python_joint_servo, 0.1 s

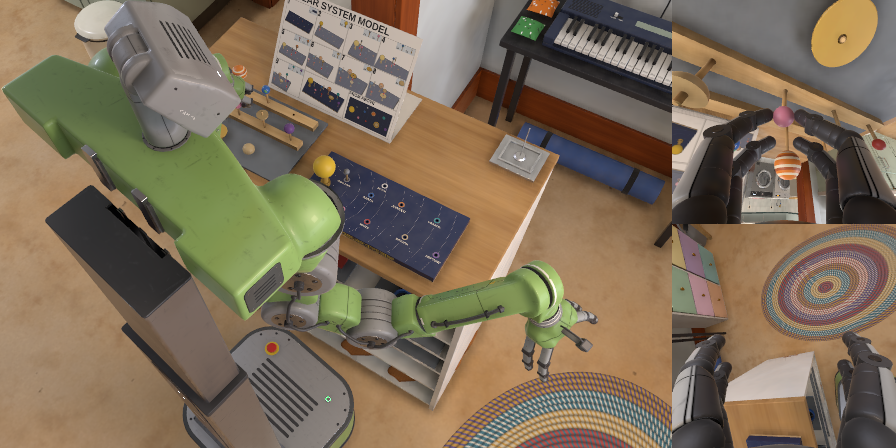R joints 52 -11 56 84 133 131 -93, 378 -573 1076, 26 -33 -91, -96 6 -29, 126, tips 18 -74 147, 18 74 147, -18 74 147, -18 -74 147. L joints 36 -1 15 97 150 98 59, 476 487 932, 39 28 -88, -58 81 0, 22, tips 18 18 147, 18 -20 147, -18 -17 147, -18 19 147. Torso joints 815. Base. Camera -215 -575 2260, 36 37 -85, 67 -74 -3
right.servo_j([0.902, -0.193, 0.978, 1.458, 2.314, 2.278, -1.623])
right.gripper.move(0.126)
right.move_thumb(0.018, -0.074, 0.147)
right.move_index(0.018, 0.074, 0.147)
right.move_middle(-0.018, 0.074, 0.147)
right.move_ring(-0.018, -0.074, 0.147)
left.servo_j([0.635, -0.023, 0.262, 1.692, 2.622, 1.719, 1.035])
left.gripper.move(0.022)
left.move_thumb(0.018, 0.018, 0.147)
left.move_index(0.018, -0.020, 0.147)
left.move_middle(-0.018, -0.017, 0.147)
left.move_ring(-0.018, 0.019, 0.147)
torso.move(0.815)
base.move(0.000, 0.000, 0.000)

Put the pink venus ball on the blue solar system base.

left.gripper.move(0.006)
left.move_thumb(0.018, 0.015, 0.147)
left.move_index(0.018, -0.017, 0.146)
left.move_middle(-0.018, -0.011, 0.147)
left.move_ring(-0.018, 0.014, 0.147)
